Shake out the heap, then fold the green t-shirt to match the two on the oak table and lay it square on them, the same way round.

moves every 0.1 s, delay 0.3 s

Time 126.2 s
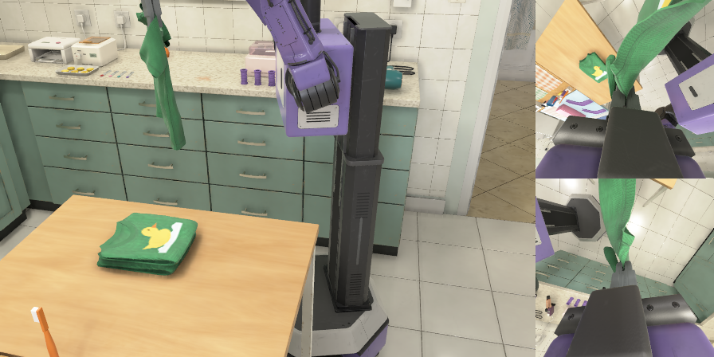C529 R416565603503599490405500469003e472544660 L430570559513597480584500555007e497534536

L499500498 B546503564
R499500498 B550503570
R499500498500499500500 B554504575
B556504579
L501500498 B558504581
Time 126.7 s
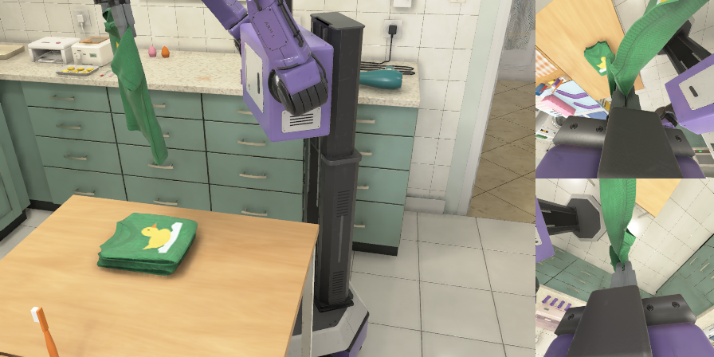C529 R396565573505599491413500450003e442544643 L419570533517597483570500571007e490534525

R502500498 B559505582
B559505583
B558505580
B556504576
B553504573
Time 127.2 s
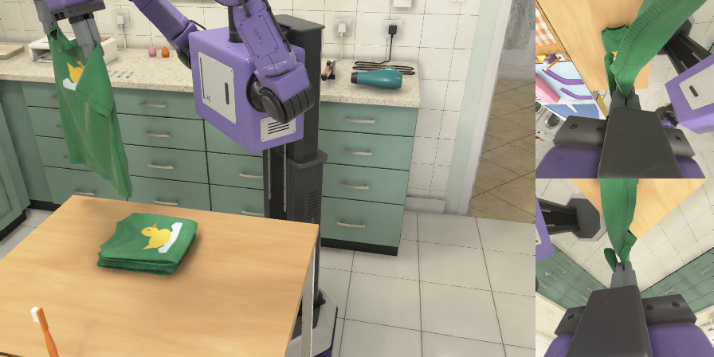C529 R380565530508599493430500428003e404544606 L413570497521597488549500587007e484534507

R501499501 B549504568
B544503562
B539503554
R501499502 L501499502 B534502546
B528502537
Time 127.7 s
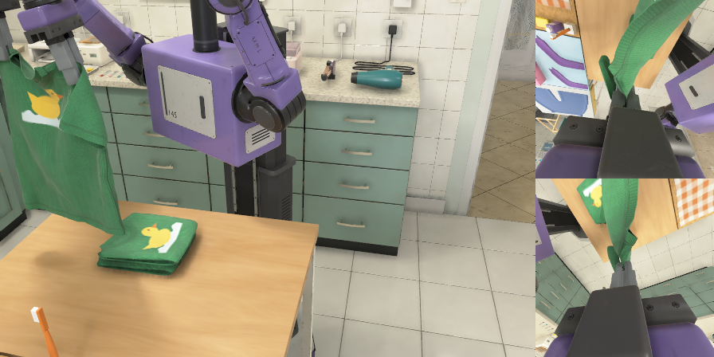C529 R377566481509599495453500412003e378544560 L418570459524597495523500597007e483534489

B521501527
R499499503 B513501518
L500499503 B506501509
L500499503499500500500 B501501509
L500499503 B499501519
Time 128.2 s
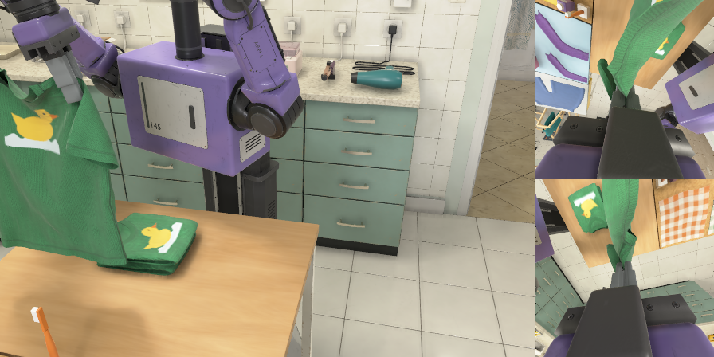C529 R381566451510599497469500405003e369544532 L425571437524597499506499600007e484534478

B499501533
B500501547
R503500497 L503501497 B500501557
B500501565
B500501571
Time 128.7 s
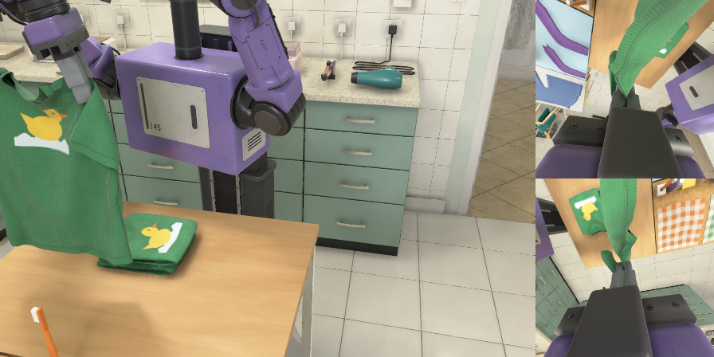C529 R387565447510599497475500403003e370544526 L432570436525597500500501600007e487534478

L501499502500499500500 B500501576
R501500501 L501499501 B500501578
R501500500 B499501577
B499501573
B499501567
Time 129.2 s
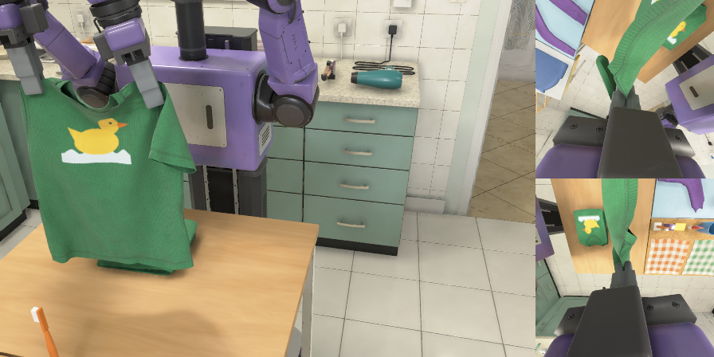C529 R415565431511599500500500400003e377544504 L461570431524597506474500597007e503534486

B500501559
B499501548
B499501536
R498500500 L498500500 B499501523
B500501511
